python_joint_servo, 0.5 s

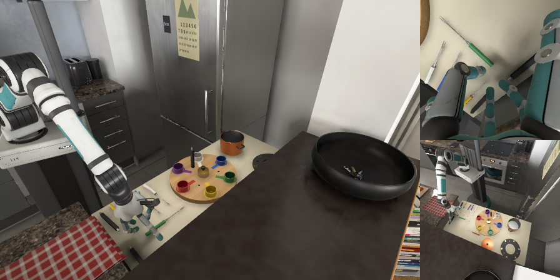R joints -27 46 89 17 44 101, 575 325 98, -6 19 -98, 7 -98 -20, 36, tips 0 -26 147, 113 -37 129, 16 21 147, -15 21 146, -113 -37 129. Torso joints 722. Base. Camera 1165 297 809, -73 40 -55, 47 88 0
arm.servo_j([-0.480, 0.808, 1.550, 0.293, 0.766, 1.762])
arm.gripper.move(0.036)
arm.move_thumb(0.000, -0.026, 0.147)
arm.move_index(0.113, -0.037, 0.129)
arm.move_middle(0.016, 0.021, 0.147)
arm.move_ring(-0.015, 0.021, 0.146)
arm.move_little(-0.113, -0.037, 0.129)
torso.move(0.722)
base.move(0.000, 0.000, 0.000)

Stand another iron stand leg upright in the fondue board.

arm.servo_j([-0.455, 0.922, 1.479, -0.019, 0.687, 1.738])
arm.move_middle(0.016, 0.021, 0.146)
